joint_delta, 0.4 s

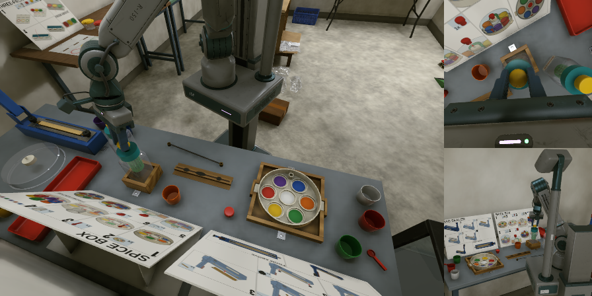R joints -52 32 -56 112 -139 -41 -25, 564 71 204, 24 1 -97, -2 -100 -1, 30. Torso joints 539. Base. Camera 652 541 626, -47 -43 -77, -64 76 -4

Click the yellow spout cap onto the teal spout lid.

R484437536600570694426471 B500500500
